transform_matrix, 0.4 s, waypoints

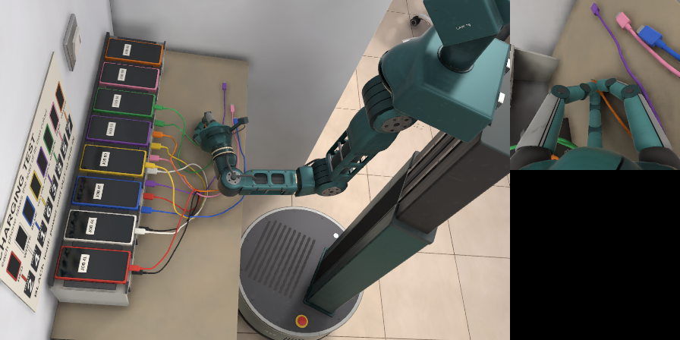R 493 -19 18, 58 -61 -54, -37 39 -84, 2, tips 0 -5 150, 10 6 152, -10 6 153. Base. Camera 205 733 1228, 7 -49 -87, -89 -41 17
matrix: -0.729 -0.367 0.579 0.493 -0.685 0.394 -0.613 -0.019 -0.004 -0.843 -0.538 0.018; gripper: 0.002; thumb: 0.000 -0.005 0.150; index: 0.010 0.006 0.152; middle: -0.010 0.006 0.153
base: 0.000 0.000 0.000

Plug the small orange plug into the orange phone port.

matrix: -0.729 -0.365 0.579 0.492 -0.685 0.395 -0.613 -0.020 -0.005 -0.843 -0.538 0.035; gripper: 0.000; thumb: 0.000 -0.004 0.150; index: 0.000 0.000 0.147; middle: 0.000 0.000 0.147
